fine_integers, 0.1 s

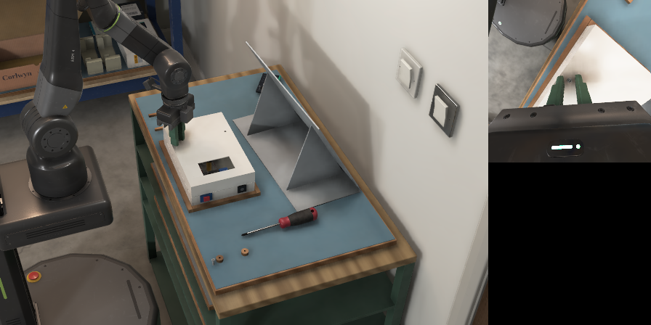R 383 -19 111, 0 0 -100, 77 64 0, 18. Base. Camera 19 -1503 1370, 26 70 -66, 94 -34 1
38336,-1874,11146,-13386,-28410,47,1848,0,0,0

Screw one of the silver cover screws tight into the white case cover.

38385,-1866,11100,-6381,-30752,54,48,-6,-16,1
